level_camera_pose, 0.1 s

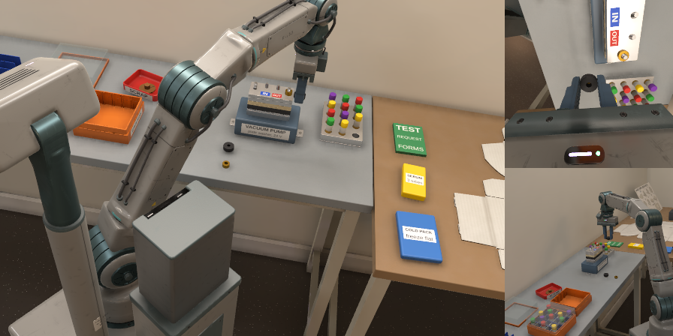R 180 758 1018, 0 100 -1, 15 1 99, 25. Base. Camera 931, 6 70 71, 100 -9 0
R545689505500600499515501599025 B500500500

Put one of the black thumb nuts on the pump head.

R542687514500600499480501598019
